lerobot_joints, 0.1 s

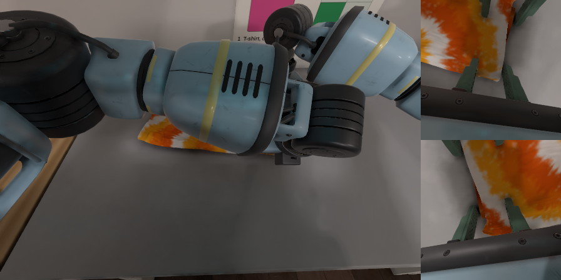R joints 123 25 -81 77 -88 99 -127, 592 -134 14, -11 4 -99, 0 100 4, 46. L joints 136 -9 -98 91 70 -87 101, 498 -132 16, 51 2 -86, -1 -100 -3, 41. Torso joints 257. Base. Head 0 50. Camera 235 0 353, 64 0 -77, 0 -100 0
{"right_j1.pos": 123.3, "right_j2.pos": 24.7, "right_j3.pos": -80.6, "right_j4.pos": 77.3, "right_j5.pos": -88.1, "right_j6.pos": 99.5, "right_j7.pos": -127.3, "right_grip.pos": 42, "left_j1.pos": 135.8, "left_j2.pos": -9.4, "left_j3.pos": -98.4, "left_j4.pos": 90.6, "left_j5.pos": 69.8, "left_j6.pos": -86.9, "left_j7.pos": 101.2, "left_grip.pos": 37, "t1.pos": 257.3, "forward.pos": 0.0, "left.pos": 0.0, "turn_left.pos": 0.0, "pan.pos": 0.0, "tilt.pos": 50.0}

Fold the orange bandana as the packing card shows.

{"right_j1.pos": 122.9, "right_j2.pos": 24.5, "right_j3.pos": -80.8, "right_j4.pos": 77.4, "right_j5.pos": -88.3, "right_j6.pos": 99.1, "right_j7.pos": -127.1, "right_grip.pos": 34, "left_j1.pos": 135.5, "left_j2.pos": -9.2, "left_j3.pos": -98.5, "left_j4.pos": 90.5, "left_j5.pos": 69.9, "left_j6.pos": -86.6, "left_j7.pos": 100.9, "left_grip.pos": 34, "t1.pos": 257.1, "forward.pos": 0.0, "left.pos": -0.1, "turn_left.pos": 0.0, "pan.pos": 0.0, "tilt.pos": 49.8}
